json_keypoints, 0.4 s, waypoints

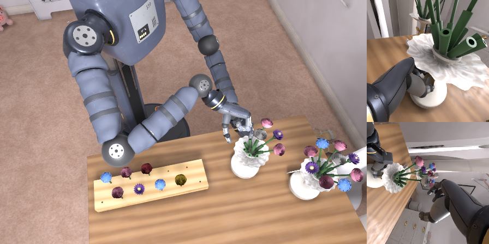R 578 -125 322, 53 -49 -69, 70 71 2, 37, tips 15 11 124, 15 83 125, 6 43 73, -10 40 62, -21 39 58. L 632 -56 42, 23 -73 -64, -95 -31 0, 10, tips 15 -28 124, 16 -59 125, 7 -46 62, -10 -43 56, -22 -42 51. Base. Camera 641 -549 1095, -28 42 -86, 84 55 -1
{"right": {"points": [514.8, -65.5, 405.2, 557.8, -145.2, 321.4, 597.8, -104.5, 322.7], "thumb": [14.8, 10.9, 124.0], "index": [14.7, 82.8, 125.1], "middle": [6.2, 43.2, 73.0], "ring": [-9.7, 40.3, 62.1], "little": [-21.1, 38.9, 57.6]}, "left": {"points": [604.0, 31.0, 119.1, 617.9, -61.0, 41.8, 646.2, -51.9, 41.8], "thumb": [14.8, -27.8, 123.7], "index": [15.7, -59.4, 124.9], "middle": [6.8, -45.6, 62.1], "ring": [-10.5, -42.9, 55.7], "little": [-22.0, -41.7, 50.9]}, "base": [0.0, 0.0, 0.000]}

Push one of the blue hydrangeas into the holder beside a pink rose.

{"right": {"points": [466.5, -131.6, 363.9, 497.0, -216.8, 280.1, 542.3, -182.2, 280.9], "thumb": [14.6, 10.3, 123.9], "index": [14.5, 82.8, 125.1], "middle": [6.2, 43.2, 73.3], "ring": [-9.7, 40.3, 65.4], "little": [-20.7, 39.5, 59.8]}, "left": {"points": [603.9, 31.0, 120.7, 622.1, -59.5, 43.4, 641.2, -53.4, 43.3], "thumb": [18.8, -46.8, 117.7], "index": [18.7, -40.9, 117.9], "middle": [6.8, -45.7, 62.1], "ring": [-10.7, -43.1, 55.3], "little": [-21.2, -40.8, 51.8]}, "base": [0.2, 0.0, 0.000]}
